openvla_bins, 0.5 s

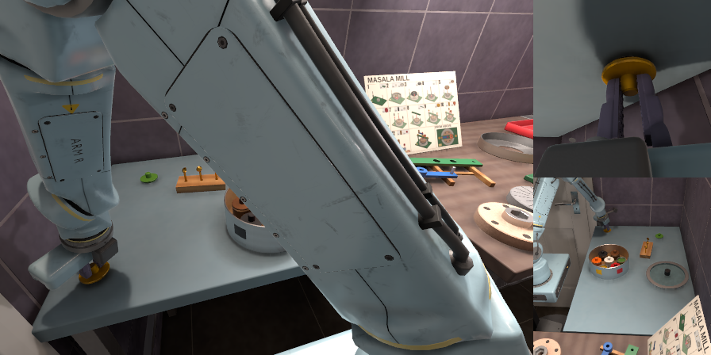R -316 158 452, -31 72 62, -38 50 -78, 14. Camera 402, 0 -85 -53

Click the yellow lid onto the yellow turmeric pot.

139 102 116 128 128 128 0
